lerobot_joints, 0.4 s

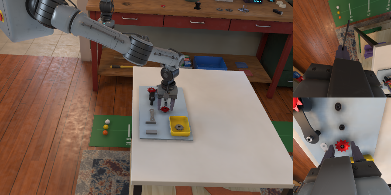R joints 64 50 -92 67 -64 -7 52, 502 -424 39, 0 0 -100, 81 -59 0, 54. L joints 74 31 -88 67 -78 -10 152, 568 246 129, 0 0 -100, 47 -88 0, 3. Torso joints 525. Base. Camera -372 -1293 984, 53 61 -59, 79 -61 7
{"right_j1.pos": 64.3, "right_j2.pos": 50.1, "right_j3.pos": -92.0, "right_j4.pos": 67.1, "right_j5.pos": -63.5, "right_j6.pos": -6.5, "right_j7.pos": 52.1, "right_grip.pos": 57, "left_j1.pos": 73.8, "left_j2.pos": 31.4, "left_j3.pos": -88.2, "left_j4.pos": 66.7, "left_j5.pos": -78.2, "left_j6.pos": -9.9, "left_j7.pos": 152.3, "left_grip.pos": 4, "t1.pos": 524.9, "forward.pos": 0.0, "left.pos": 0.0, "turn_left.pos": 0.0}

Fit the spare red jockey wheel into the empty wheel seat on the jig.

{"right_j1.pos": 63.9, "right_j2.pos": 49.8, "right_j3.pos": -92.1, "right_j4.pos": 66.6, "right_j5.pos": -63.0, "right_j6.pos": -6.6, "right_j7.pos": 51.8, "right_grip.pos": 15, "left_j1.pos": 73.8, "left_j2.pos": 31.4, "left_j3.pos": -88.2, "left_j4.pos": 66.7, "left_j5.pos": -78.2, "left_j6.pos": -9.9, "left_j7.pos": 152.3, "left_grip.pos": 0, "t1.pos": 525.0, "forward.pos": -0.1, "left.pos": 0.0, "turn_left.pos": 0.0}
